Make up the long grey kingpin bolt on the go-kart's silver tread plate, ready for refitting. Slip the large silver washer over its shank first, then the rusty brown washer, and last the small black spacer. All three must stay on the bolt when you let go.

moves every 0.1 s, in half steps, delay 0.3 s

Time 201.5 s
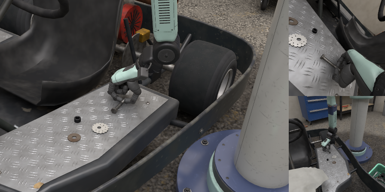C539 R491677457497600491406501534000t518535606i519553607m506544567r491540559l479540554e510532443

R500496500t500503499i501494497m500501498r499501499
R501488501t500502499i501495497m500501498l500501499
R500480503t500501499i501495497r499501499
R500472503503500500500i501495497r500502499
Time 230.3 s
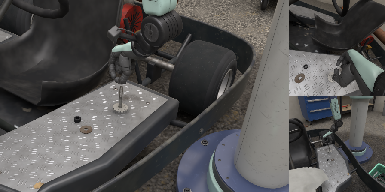C539 R485649446475595481459508591014t516527607i518567608m506544574r490540566l479539559e501506446

R445548399499530496500e495552424
R451566411499522496500
R461572426500516497500
R468566442499510499500
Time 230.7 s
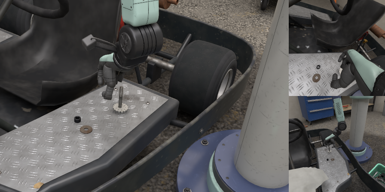C539 R476651431474595485478509597027t516518607i516576608m506544574r490540566l478539560e498507433

R478552457500508500500
R485536473
R490520484
hold
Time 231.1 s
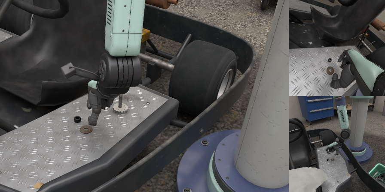C539 R470662420474596487485510598027t516518607i516576608m506544575r490540566l478539560e500519425

hold
hold
hold
hold
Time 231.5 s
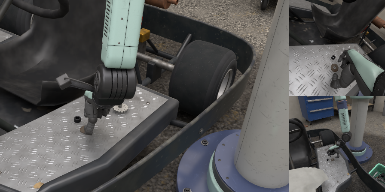C539 R469664419474596487486509599027t516518607i516576608m506544575r490540566l478539560e501522423

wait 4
R499514507
R497528511
R497536514500498500500
R496534510
R497530506
R497526500
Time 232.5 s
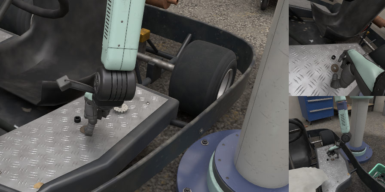C539 R469668420474596487486509599027t516518607i516576608m506544575r490540566l478539560e502525424

hold
R499510499
hold
hold
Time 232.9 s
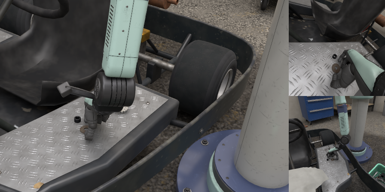C539 R468671421474596487485509598027t516518607i516576608m506544575r490540566l478539560e504529423

hold
Rt501505500i500495500
hold
Ri500495500
Ri501495500
Ri501495500
Rt500499500i501495500
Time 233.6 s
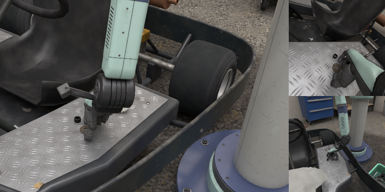C539 R468672421474596487485510598022t516521606i517572608m506544575r490540566l478539560e504529423

Rt499497500i500495500
Ri500495500
Ri501495500
Rt500499501i500500501
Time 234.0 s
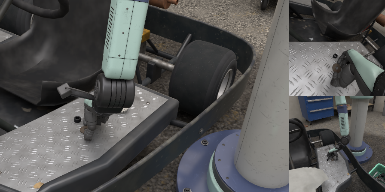C539 R468672421474596487485510598018t517522606i518566608m506544574r490540566l478539560e504530423

Rt500502500i500499499m500500499r500500499l501500499
Rt501504499i500498498m500500497r500500497l501500497
hold
Rt500504500i501496499m500500497r500500497l500500497
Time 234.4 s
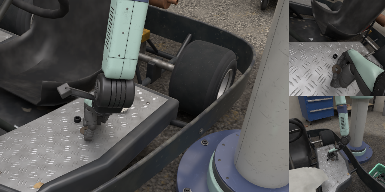C539 R468672421474596487485509598019t516520606i518563608m506544574r490540566l478539560e504529423

Rm500500497r500500497l500500498
Rm500500497r500500497l500500498
Rt500502499m500500497r500500497l500501498
hold
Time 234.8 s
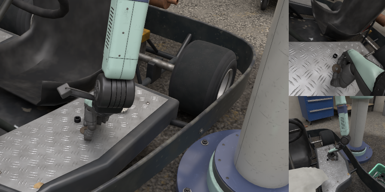C539 R468671420474596487485510598017t517522607i518564608m507544570r490540562l479539556e504529423

R501502501m500500497r500501498l500501498
R501496501
R501488501
R500480503t499501498m500501499r499501499
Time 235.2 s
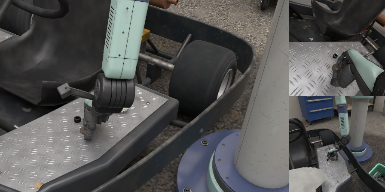C539 R468671420474596487485510598017t517522607i518564608m507544567r490540559l479540553e504529423

R501474504t499500499i500496499r499501500
R507462510i500496498m500500501r500500501l500500501
R517448517m500499502r500500502
R527424527m500499502l501500502
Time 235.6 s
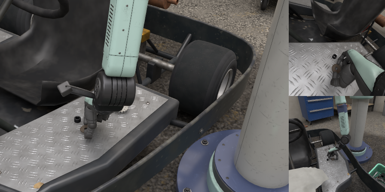C539 R469668421474596487485509598018t517522607i518564609m507545565r490542558l478541553e503527423

R538408536e474404545
R555408550
R570420560
R585452568
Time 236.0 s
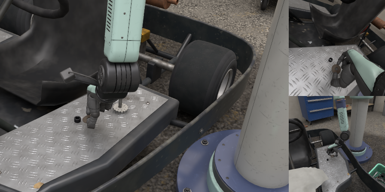C539 R472659424474596487485509598017t516521607i518563608m507544567r490542560l479541554e499516427

R590480571t500502499
R590502571e514504557
R582510563
R565512548m500500501
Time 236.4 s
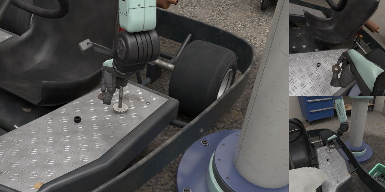C539 R484649434474596487485509598017t517521607i518563608m507544567r490542560l479541555e498506436

R548508534
R528506520
hold
hold
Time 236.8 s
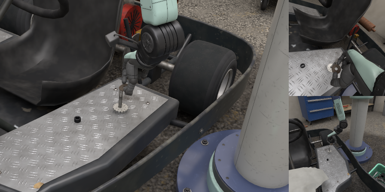C539 R495651443474596487485509598017t517522607i518564608m507544568r490542560l479541555e500508443

hold
hold
hold
hold
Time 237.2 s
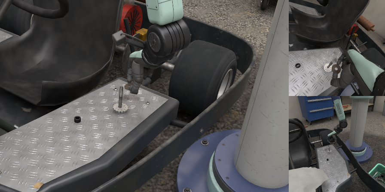C539 R497651444474596487485509598017t517522607i518564608m507544568r490542560l479541555e501509444

hold
hold
hold
R491500508499504507500
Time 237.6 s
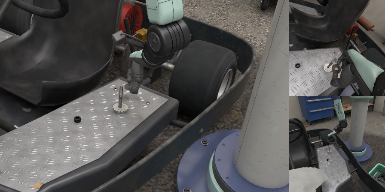C539 R497651444474596487485509598017t517522607i518564608m507544568r490542560l479541555e501509444

R484500515497506514500
R476502524496508521500
R474504525496508524500
R474506523494508523500
R479508518496508518500
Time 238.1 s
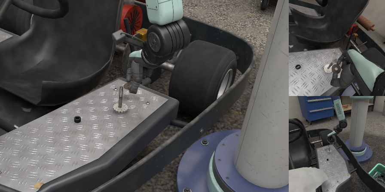C539 R495651445470594487487510599017t517522607i518564608m507544568r490542560l479541555e502510446

R486512511
R493514504
R499512501500500503500
hold
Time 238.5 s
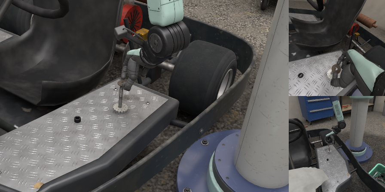C539 R491652449459590486490511599017t517522607i518564608m507544568r490542560l479541555e504513449

hold
hold
R500504500
R500506497
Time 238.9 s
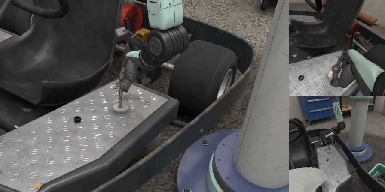C539 R490653449457589486490511599017t517522607i518564608m507544568r490542560l479541555e504515449

R500510497
R500512497
R499512499
R499512499
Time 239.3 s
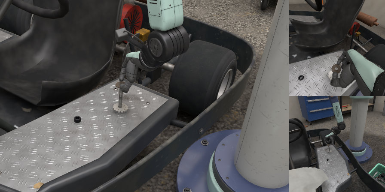C539 R490654449457589486490511599017t517522607i518564608m507544568r490542560l479541555e505515449

hold
hold
R500502500
hold
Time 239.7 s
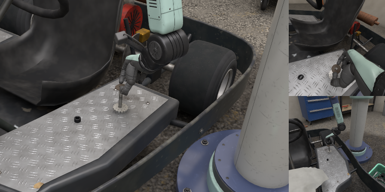C539 R490656449457589486490511599017t517522607i518564608m507544568r490542560l479541555e505517449

hold
R500516500
R500534497
R497554494
R499564493
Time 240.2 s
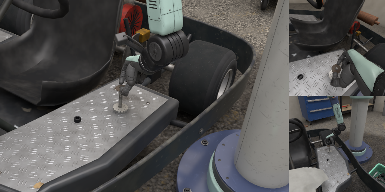C539 R490657449457589486490511599017t517522607i518564608m507544568r490542560l479541555e505518448

R496562493
R497556494
R497544494
R499532496
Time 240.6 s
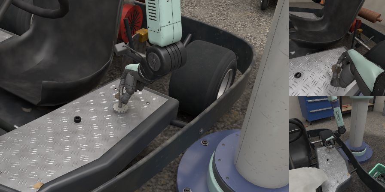C539 R490666448457589486490511599017t517522607i518564608m507544568r490542560l479541555e508526446

R500518497
hold
hold
hold
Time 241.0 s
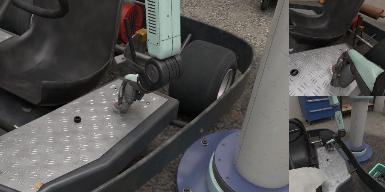C539 R490672447457589486490511599017t517522607i518564608m507544568r490542560l479541555e510531444

Rt499501499i500498499
Ri500499500
Rt500499500i500501500
Rt500496500i500503500
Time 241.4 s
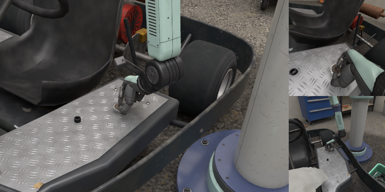C539 R490672447457589486490511599017t517522607i518564608m507544568r490542560l479541555e510532444

Rt499494501i499505500
Rt500496500i499511499m500500503r500500502l500500502
Rt500500499m500500504r500498503l500498503
Rt500502499m500500505r500499504
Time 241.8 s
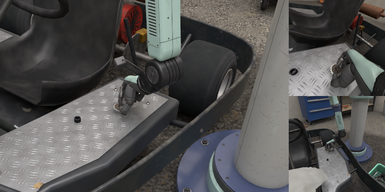C539 R490672447457589486490511599022t516518607i517567608m507544568r490542560l479541555e510532444

Rr500499503l500499503
R499500499r500500502
R500496497r500500502
R501478499m500500501
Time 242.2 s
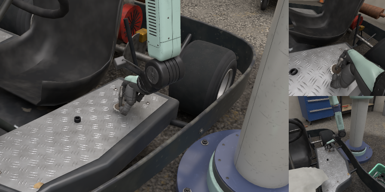C539 R490672447457589486490511599026t516518606i517576607m506543573r490540565l478539558e510532444

R503454503e487460518
R504424507
R504404510
R497390506500500497500
R486392497501498496500
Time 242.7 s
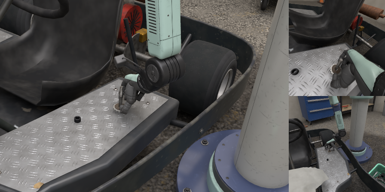C539 R490668447457589486490511599026t516518606i517576607m506543574r490540566l478539559e508527446

R452416474503496489500
R421446449504492482500
R396476429504490476500e466450426
R390500420504488476500
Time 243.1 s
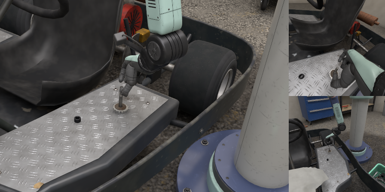C539 R489652448458590486490510599026t516518606i517576607m506543574r490540566l478539559e503511448

R400534425503490480500
R415564432
R437582447
R454582459500498497500
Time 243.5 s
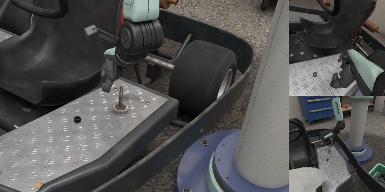C539 R474648438470594487486509599026t516518606i517576607m506543574r490540566l478539559e498505436

R469566472
R480548483
R489528491
hold
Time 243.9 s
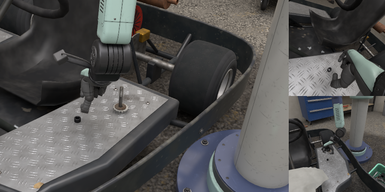C539 R464660429474596487484509598026t516518606i517576607m506543574r490540566l478539559e500518428

hold
hold
R500500500
hold
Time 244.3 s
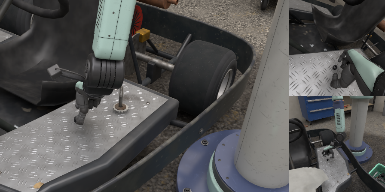C539 R462664428474596487484509598026t516518606i517576607m506543574r490540566l478539559e501522426

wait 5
R497512508t501504500i500495500
R494524514
R494534514
R497534508t500502500i500497500
R500532503
R499526499t500498500i500500501
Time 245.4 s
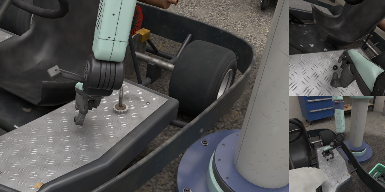C539 R462667429474596486484509598020t517522606i517571607m506543574r490540566l478539559e502525427

R499520499t500500499i500497500m500500499r500500499
R499510499t500502500i500499500m499500500r500500501
Rt500502500i500498499m500500499r500500499
Rt501502500i500501500m500500501r500500501
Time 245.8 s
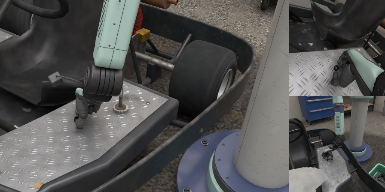C539 R462671429474596487484509598020t517522606i517570608m506543574r490540566l478539559e505530426

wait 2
R500502500t500500501
R500504500
Rr500500499
Rm500500499
Ri500501501
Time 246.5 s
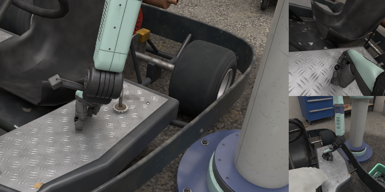C539 R461672429474596486484510598016t517525606i517569607m506543574r490540566l478539559e505530426

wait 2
Rt500505501i500496501
hold
Ri500495500
Rt500502500i501495500
Ri501495500
Rt500497500i501495500
Ri500495500
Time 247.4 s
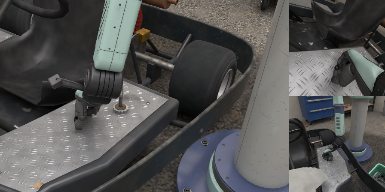C539 R461672429474596486484510598009t518529606i518564608m506543574r490540566l478539559e505530426

Ri500495500
Ri500496501
Rt500501500i500501500
Rt500504500i500499499m500500498r500500498l501500499
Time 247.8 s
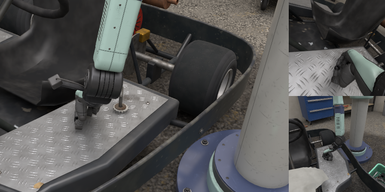C539 R461672430474596487484509598008t518528606i518558607m506543574r490540566l478539559e505530426

Rt500504499m500500497r500500497l501500497
Ri501496499m500500497r500500497
Rt500502499m500500497r500500497l501500497
Rm500500497r500500497
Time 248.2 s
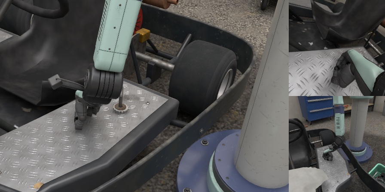C539 R461672429474596487484509598006t518529606i518558607m506543573r490540565l479539559e505530426

Rm500500497r500500497l500500498
hold
Rt499502499m500500497r500501498l500501498
hold
